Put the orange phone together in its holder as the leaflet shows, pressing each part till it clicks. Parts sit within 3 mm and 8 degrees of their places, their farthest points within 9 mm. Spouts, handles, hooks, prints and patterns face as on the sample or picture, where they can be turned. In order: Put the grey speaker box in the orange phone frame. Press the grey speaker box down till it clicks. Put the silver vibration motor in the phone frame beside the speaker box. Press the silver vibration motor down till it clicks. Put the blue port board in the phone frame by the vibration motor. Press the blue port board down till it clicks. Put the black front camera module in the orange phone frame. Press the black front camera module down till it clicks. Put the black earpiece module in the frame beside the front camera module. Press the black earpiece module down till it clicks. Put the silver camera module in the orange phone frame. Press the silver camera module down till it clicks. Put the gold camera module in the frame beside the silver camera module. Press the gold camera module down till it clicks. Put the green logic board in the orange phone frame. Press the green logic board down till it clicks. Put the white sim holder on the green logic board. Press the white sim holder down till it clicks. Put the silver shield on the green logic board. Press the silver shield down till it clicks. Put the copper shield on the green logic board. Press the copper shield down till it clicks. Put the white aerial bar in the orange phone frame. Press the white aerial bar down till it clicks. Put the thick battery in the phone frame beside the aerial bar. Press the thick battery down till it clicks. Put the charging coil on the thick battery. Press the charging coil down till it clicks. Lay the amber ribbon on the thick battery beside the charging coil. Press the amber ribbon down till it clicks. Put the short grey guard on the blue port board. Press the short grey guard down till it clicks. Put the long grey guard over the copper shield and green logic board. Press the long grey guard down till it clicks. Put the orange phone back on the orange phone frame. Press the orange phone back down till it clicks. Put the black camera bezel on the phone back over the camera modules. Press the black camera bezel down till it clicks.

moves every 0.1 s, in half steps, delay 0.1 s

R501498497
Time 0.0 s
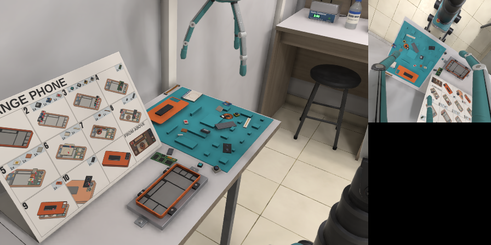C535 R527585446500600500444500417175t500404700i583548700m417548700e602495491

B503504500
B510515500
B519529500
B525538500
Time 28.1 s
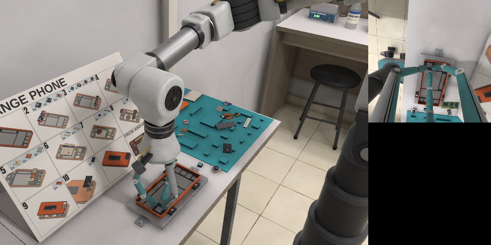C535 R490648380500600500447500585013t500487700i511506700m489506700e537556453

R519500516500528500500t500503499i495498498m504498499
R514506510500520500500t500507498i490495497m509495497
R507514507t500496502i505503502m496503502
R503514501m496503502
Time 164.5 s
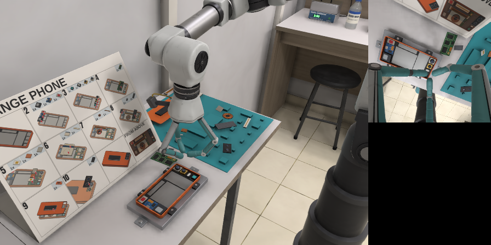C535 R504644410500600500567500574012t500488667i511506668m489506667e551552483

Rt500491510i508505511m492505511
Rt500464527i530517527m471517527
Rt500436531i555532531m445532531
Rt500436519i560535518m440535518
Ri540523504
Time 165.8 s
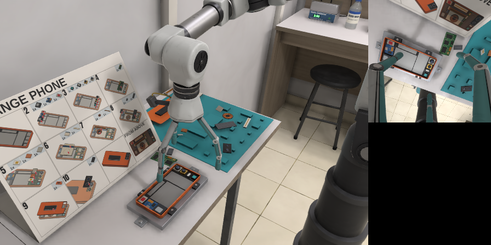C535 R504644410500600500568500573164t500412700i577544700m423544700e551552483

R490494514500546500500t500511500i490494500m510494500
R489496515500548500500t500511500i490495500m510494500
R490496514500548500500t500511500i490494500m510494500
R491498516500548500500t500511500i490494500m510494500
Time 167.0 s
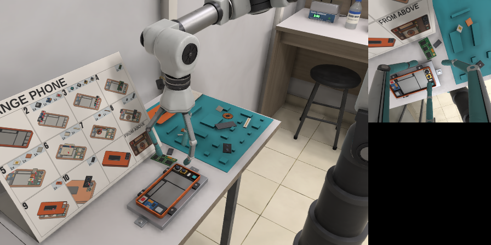C535 R499643418500600500600500506075t500456700i539522700m462522700e555554486

R490500514500550500500t500517496i479488495m521488495
R492502513500548500500t500503500i497499500m502499500
R492502513500548500500t500511498i488493497m512493497
R490502514500548500500t500494502i508505503m492505503
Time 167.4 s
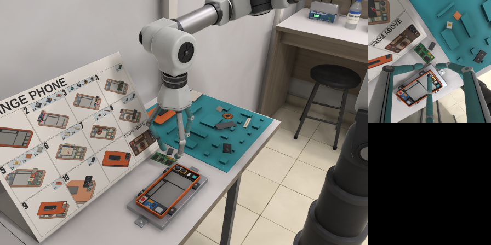C535 R497643421500600499597500475036t500474698i520512697m480511697e556556487

R491502516503550501500t500495501
R491502516503550501500m492505502
R491504516500548500500i503501500
R490506514500548500500
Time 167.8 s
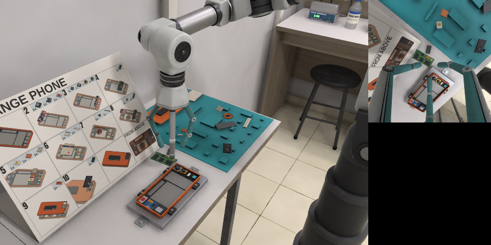C535 R496644424500600500586500449051t500468699i528516700m473516700e557557487

R490506514500548500500
R490508514500548500500
R489508515500546500500
R491512516500542500500
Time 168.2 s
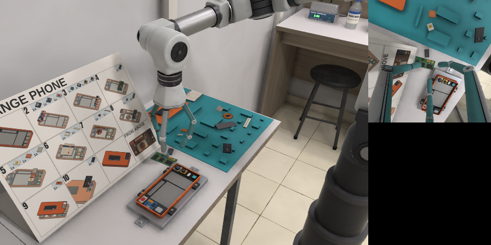C535 R494645427500600500569500428053t500467699i528516699m472516699e558559487

R492514513500534500500
R494514509501524502500
R496510505501514502500
hold
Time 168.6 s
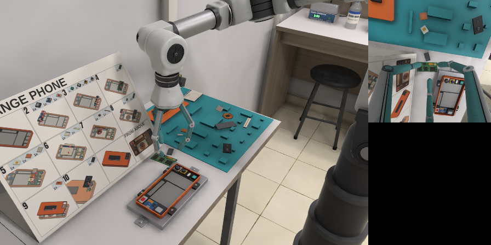C535 R493647429500600499553499415053t500467699i528516699m472516699e559561487

hold
hold
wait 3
R501518497
R501534497
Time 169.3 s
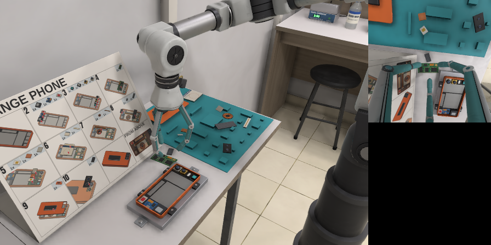C535 R492648430500600500550500414053t500467699i528516699m472516699e559561487

R502542496
R501534497502500499500
R501524497
R501514497
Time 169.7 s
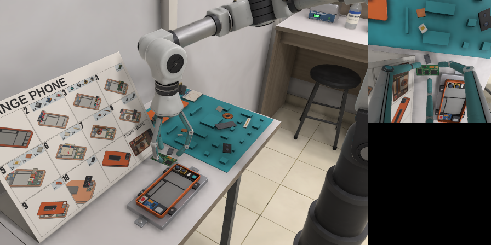C535 R492654430500600500550500414053t500467699i528516699m472516699e559564486

R501506497500500500500
R501502497
hold
hold
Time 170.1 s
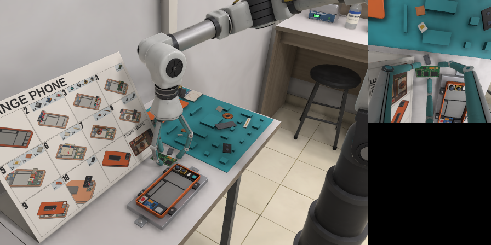C535 R492656430500600500551500414053t500467699i529516699m472516699e559564485

Rt500506500i495498500m504497500
Ri496498500m504498500
Rt500504499i494497499m506497499
Rt500508498i488493497m512493497
Rt500508498
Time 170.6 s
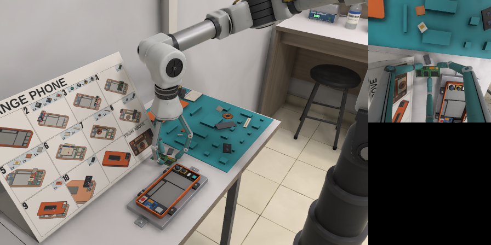C535 R492656430500600500551500414043t500472699i525514699m476514699e559565485

hold
hold
hold
R501494497e497492502
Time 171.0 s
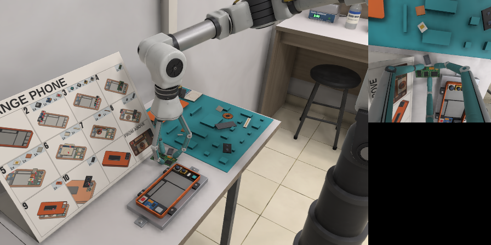C535 R492656430500600500551500414035t500476698i520509698m477513698e559565485

R501488497
R501480497
R501472497
R502466499
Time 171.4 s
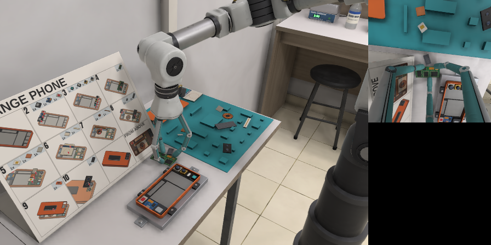C535 R492655430500600500551500414034t500477698i519508698m477513699e559563486

R501464497
R501472497
hold
hold
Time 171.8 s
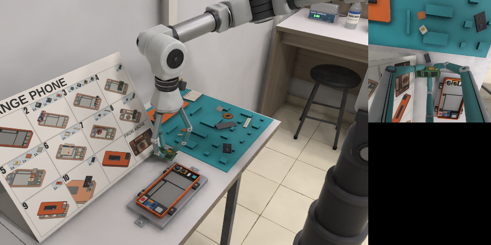C535 R492649430500600500551500414034t500477698i519508697m477513699e559561487

hold
hold
R502490492500484500500
R503480483500468500500
R505476475502442499500
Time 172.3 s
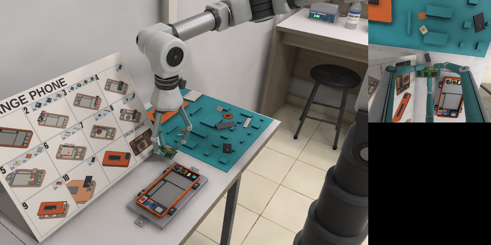C535 R492649430500600500552500415034t500478698i519508697m477513699e558560487

R507478468502422499500
R508482466501408497500
R508486466501402497500
R506488467501400497500
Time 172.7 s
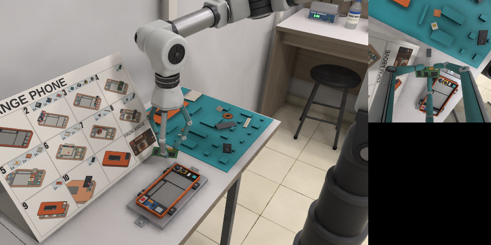C535 R493646426500600501576500435034t500478698i519508697m477513699e556557486

R505490465501400497500
R506492467501400497500
R506494467501400497500
R506496467499400496500
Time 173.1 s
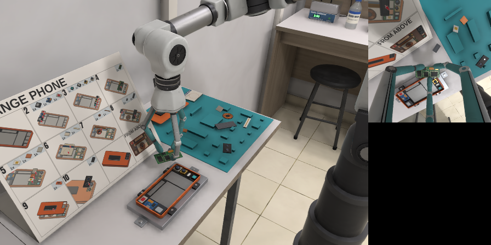C535 R494644420502600501600498492034t500478698i519508697m477513699e553555483

R506496469499400496500
R506498467498400497500
R506498467498400497500
R507500468498400497500
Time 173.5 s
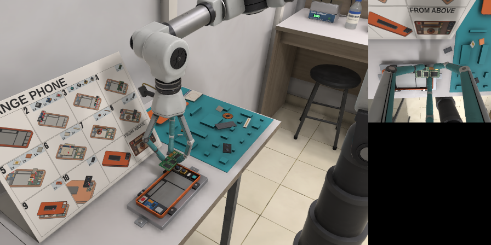C535 R495643416503600502592496540034t500478698i519508697m477513699e550553480

R507500468499400496500
R505500468499400496500
R506502467497400495500
R506504467497400495500
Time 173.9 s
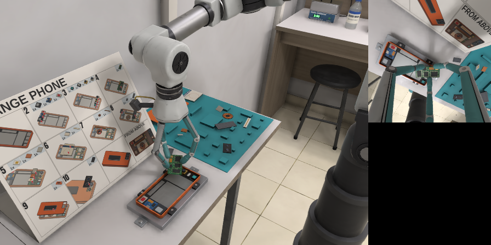C535 R496644411503600503550495586034t500478698i519508697m477513699e547551477

R506506467497400495500
R506506467497404495500
R506508467497410495500
R505512472498428497500
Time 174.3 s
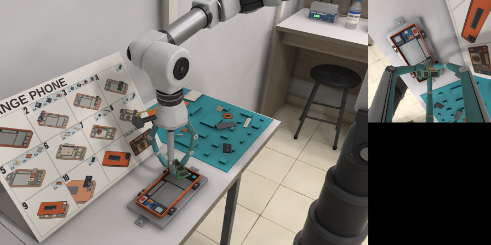C535 R497645406504600504503496600034t500478698i519508697m477513699e544550473

R506512477499448498500
R504510485499470498500
hold
R502502496500494500500
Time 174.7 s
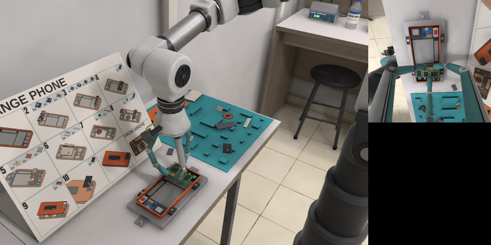C535 R498647402505600504463498593034t500478698i519508697m477513699e543550470

R501498497
R501498497
hold
R501506497
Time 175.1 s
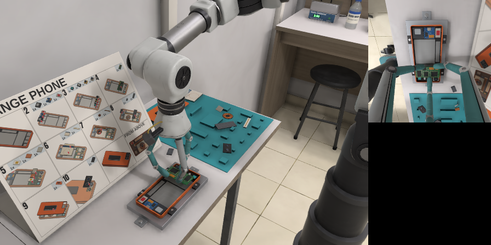C535 R498647402505600504461498592034t500478698i519508697m477513699e543551470

R501518497502500499500
R501526497
R501522497
hold
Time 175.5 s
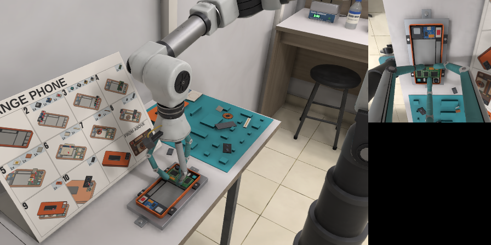C535 R498650402505600505461498592034t500478698i519508697m477513699e543552469

R501504497
hold
hold
Rt500502500i496501500m509495498
Rt500498500i501504500m504498499
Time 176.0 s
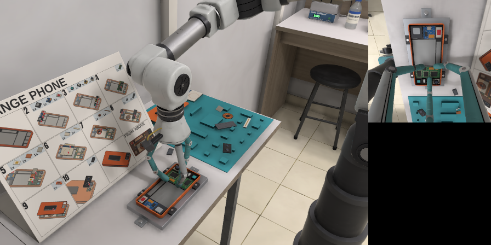C535 R498651402505600505461498592034t500478698i519508697m477513699e543553468

Rt500494501i505506501m499500500
Rt500492502i507507502m497501501
Ri507507502m496502501
Ri507506502
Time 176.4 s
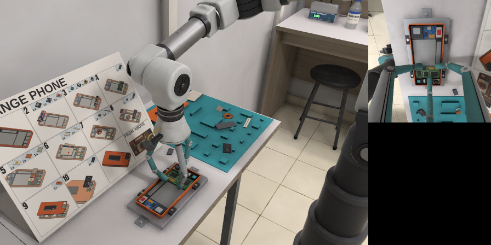C535 R498651402505600505461498592041t500471700i522512698m477514699e543553468

R500498500i507506502m496502501
R500490500i508506503m495502501
R500486500
R500484500i508505502m495502501
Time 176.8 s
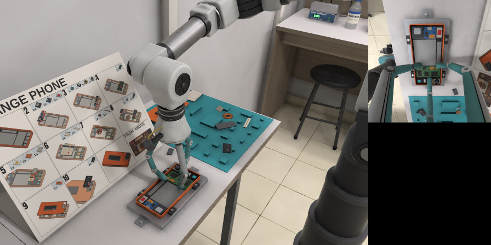C535 R498650402505600505461498592046t500470700i525514700m475515700e543552469

R499488498t500500499i506505501
R499492498m501500499
Ri503503500m502499499
Ri502502500m502499499
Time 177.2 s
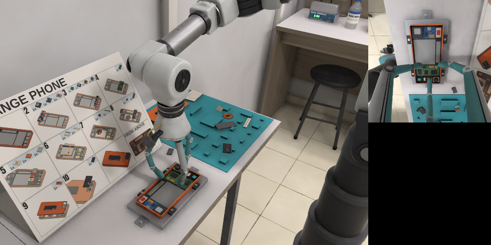C535 R498649402505600505461498592051t500470699i529517700m472516700e543551469

Ri501501500
Ri499500500
Ri498499499
Ri498498499
Ri497498499
Ri498498500
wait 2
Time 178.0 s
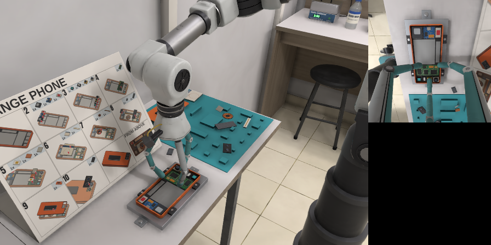C535 R498648402505600505461498592049t500470699i527516699m473515699e543551469

R503498498498500501500t500505500i496497500m504498500
R506500498t500510500i491495500m509495500
R507500500498500504500t500511500i490494500m510494500
R507500500498500504500t500505500i496498500m505497500
R507500500498500504500t500509497i488493496m511494496
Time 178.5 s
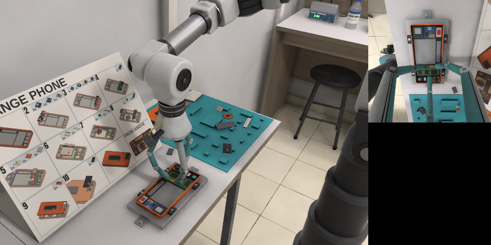C535 R498649402505600504461498592035t500477699i521512699m479512699e543551470

R507500500498500504500t500501500i498499500m501499500
R507500500497500502500t500503500i495497499m505497499
R507500500497500502500t500515495i481489492m519489493
R507500500495500503500t500499501i500500501m499501501
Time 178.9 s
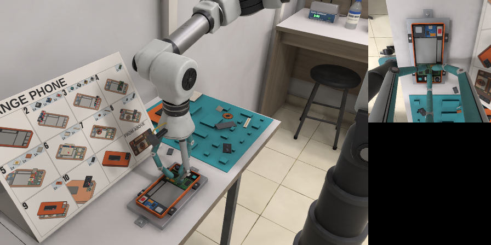C535 R500649402502600502461499592019t500483699i513507698m486508698e544552472

R507502500t500508498i490494497m510494497
R506504498t500492503i509506504m491506504
R503510498t500495502
R502520496i509506503
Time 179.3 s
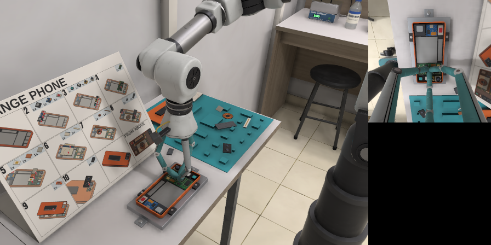C535 R500649402501600500461500592002t500491697i505502697m494503696e546552474

R501528497501500502500
R501534497
R502544499
R500544500i503501502
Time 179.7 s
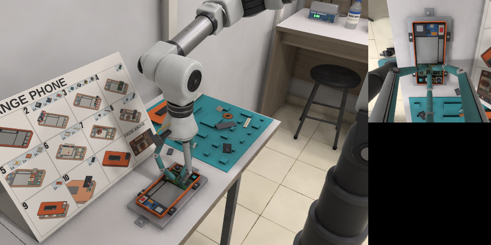C535 R500651402500600500461500592018t500484699i512508698m486508698e546553474

Rt500502500i499498500m503498500
R500542500t500508498i490493497m511493497
Rt500516494i480487492m521487492
Rt500525490i469480486m532481486
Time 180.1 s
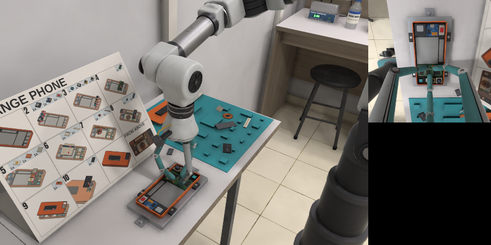C535 R501651402500600500461500592017t500486698i512509697m487509697e546553474

R497536509t500521493m524485488
R498518511t500514497i483491493m518491493
R498492508t500511498i486492495m515493495
R498474518500508500500t500509499i488494496m512494496
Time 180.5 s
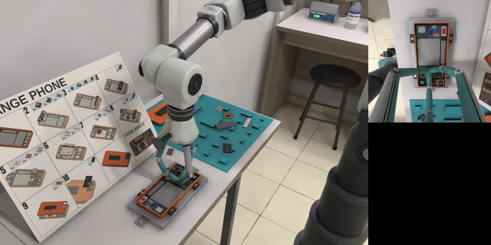C535 R501652401500600499461501592000t500494693i503501693m496501693e546554473

R500464532497518499500t500506499i492496497m509497497
R503458544492538498500t500490504i510507504m490507504
R506462562486558497500
R503472561485562496500
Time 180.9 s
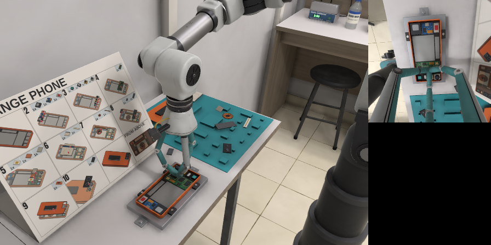C535 R500648405500600498469502595000t500492696i505502696m495503696e548552478

R501484543491544497500
R501492519m499500501
R499496503499508498500
hold
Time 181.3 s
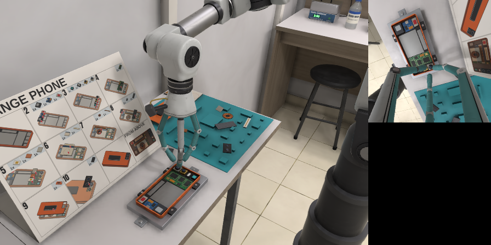C535 R501645413501600491496509600020t500484699i513508699m486508699e554552487

hold
R500496522493528497500
R502492545487554492500
R503490568482576488500
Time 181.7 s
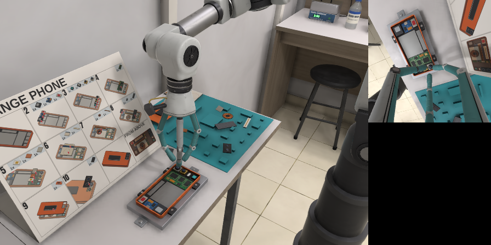C535 R501645413501600491497509600020t500484699i514508699m485508700e555552487

R503490575480584485500
R501490577480586482500
R503492575481586479500
R502494574481586476500
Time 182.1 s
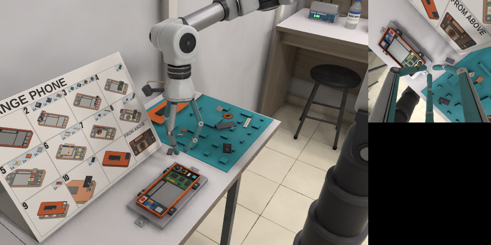C535 R501643424502598479543518588020t500484699i514508699m485508700e566555497

R502494574480586475500
R502496574480586470500
R501498577480584468500
R501498577481582465500
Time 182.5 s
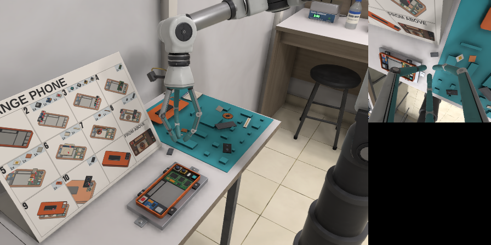C535 R501642436502594467582517555020t500484699i514508699m485508700e576557503

R500500575482582464500
R501500577483580461500
R501502577482578459500
R503502575482574459500
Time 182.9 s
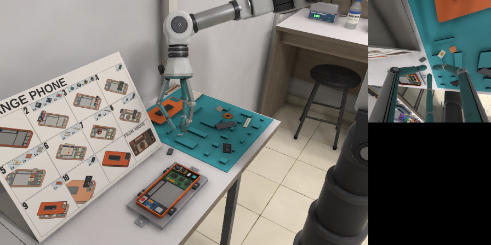C535 R501642448503590456599502511020t500484699i514508699m485508700e582560506

R503504571485568460500
R501504562486554466500
R501504548490538475500
R500502529494522485500
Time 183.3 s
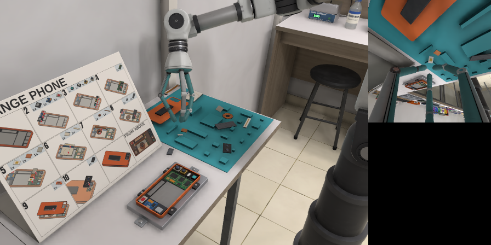C535 R502642458504585447595481477020t500484699i514508699m485508700e586562507

hold
R501498502501504497500
hold
R501498497
